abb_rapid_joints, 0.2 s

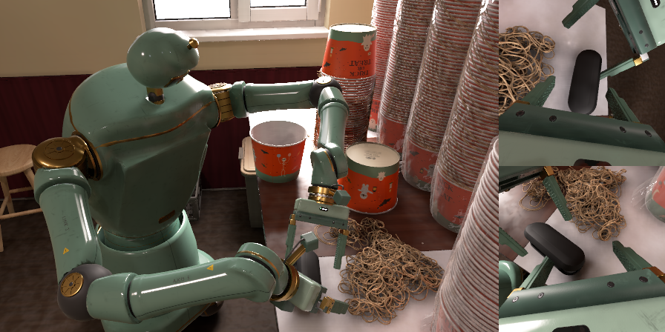R joints 95 25 -61 77 -111 78 112, 710 -33 44, 17 69 -71, 99 -10 14, 110. L joints 127 33 -108 97 -87 43 -3, 659 31 51, 26 -60 -76, -79 -58 18, 95. Torso joints 67. Camera 948 -479 632, -58 63 -52, 75 67 -2
T_ROB_R: MoveAbsJ [95.0,25.1,-60.5,76.6,-111.0,78.4,111.8], vmax, fine, tool0;
T_ROB_R: g_MoveTo 109.6;
T_ROB_L: MoveAbsJ [127.3,33.2,-108.0,97.3,-87.5,43.3,-2.8], vmax, fine, tool0;
T_ROB_L: g_MoveTo 95.4;
Set_torso [67.0];

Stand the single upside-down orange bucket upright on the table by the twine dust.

T_ROB_R: MoveAbsJ [95.1,25.1,-60.5,76.7,-111.0,78.5,111.9], vmax, fine, tool0;
T_ROB_R: g_MoveTo 110.0;
T_ROB_L: MoveAbsJ [131.9,31.7,-112.9,101.1,-98.9,41.2,7.1], vmax, fine, tool0;
